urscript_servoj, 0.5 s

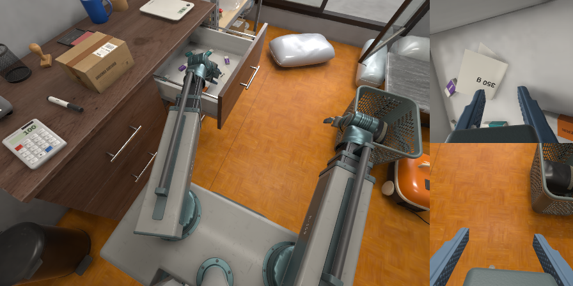R joints 6 22 22 0 -50 -6, 644 -235 39, 64 -7 -77, -3 -100 7, 80. L joints 20 36 74 17 -54 -118, 682 337 39, 64 -3 -77, -77 4 -64, 40. Torso joints 347. Camera 21 29 667, 45 22 -87, 44 -90 0
servoj([0.1088, 0.022, 0.022, -0.0015, -0.8746, -0.1061]) # right
rq_move(0) # right
servoj([0.3465, 0.036, 0.074, 0.3052, -0.9341, -2.0657]) # left
rq_move(128) # left
set_torso([0.347])

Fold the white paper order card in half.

servoj([0.3595, 0.041, 0.078, 0.3569, -0.9699, -1.9513]) # left
